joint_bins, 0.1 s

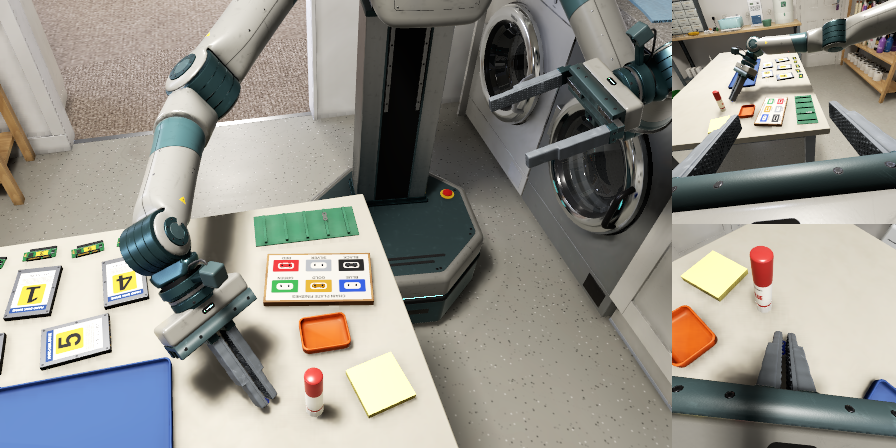R joints 62 37 -46 42 -90 61 -55, 865 -409 17, 51 46 -73, 67 -74 0, 7. L joints 39 22 -19 112 -90 77 -29, 579 8 232, 7 -95 -31, -100 -9 4, 128. Torso joints 660. Camera 1232 -356 736, -69 9 -72, 12 99 1

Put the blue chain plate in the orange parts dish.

126 131 127 136 126 126 135 17 128 128 128 128 128 128 128 255 128
